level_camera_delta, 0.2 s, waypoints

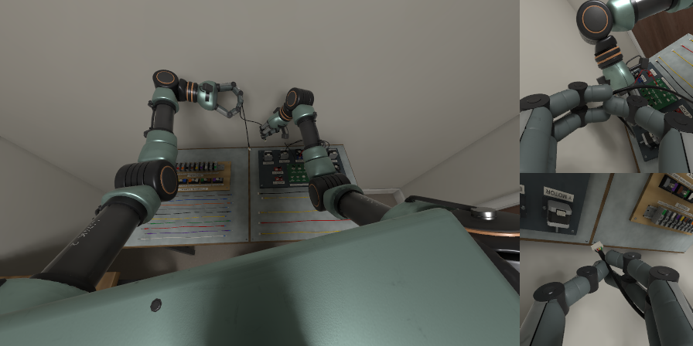R 26 580 541, -46 88 16, -84 -36 -42, 0, tips 0 -6 145, 12 7 147, -12 4 146. L -59 392 512, 95 29 7, -13 61 -78, 0, tips 0 6 129, 12 -3 130, -12 -3 130. Base. Camera 812, 0 86 51, 100 0 0

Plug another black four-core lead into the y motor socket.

R516506503501518501500t500505498i500495498m500498499 L497521502500494500501t500486489i500512492m500512492 B500500500
